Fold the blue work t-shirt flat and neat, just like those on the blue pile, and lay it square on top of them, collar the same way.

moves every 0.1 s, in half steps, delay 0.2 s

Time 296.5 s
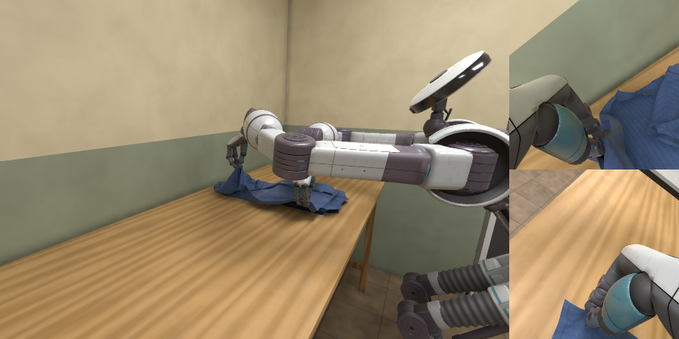C514 R556589484515597521444526421000t520548654i528565656m506564654e621541588 L482567550500600500584500445000t522451654i530433656m506437653e532532425

hold
hold
hold
hold
hold
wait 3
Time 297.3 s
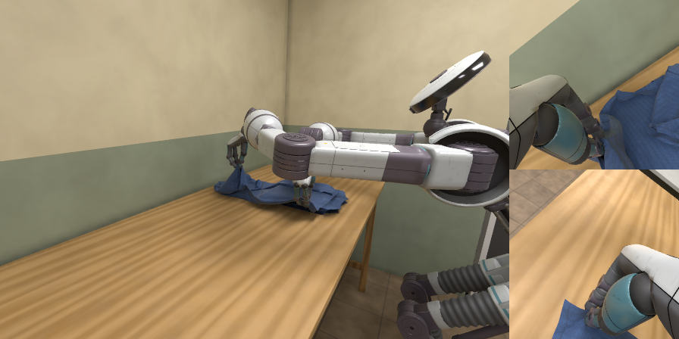C514 R556589484515597521444526421000t520548654i528565656m506564654e621541588 L483566550500600500584500445000t522451654i530433656m506437653e532532425

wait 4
R503492505 L505496509
R507484509498500502500 L509492520498500502500
R510478514 L514492527e502484527
R512476516498500502500 L517492531497500504500
R513474518495500503500 L519492533495500503500
R515474521495500503500 L520494538495500503500
R516476525495502503500 L524496540495500503500
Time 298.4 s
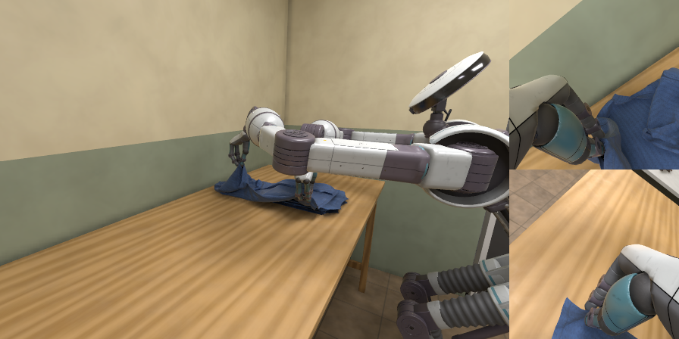C514 R558584486514597520444524421000t520548654i528565656m506564654e624540591 L485565555498600498584500445000t522451654i530433656m506437653e532530430

R518476529493502503500 L524498542495500503500
R521480532493500505500e539498535 L528500543493500505500
R525482534493500505500 L529504545493500505500e511488548
R528484539491500507500 L531512547493500505500e513492549
R530486543489500506500 L531520547493500505500e514496555
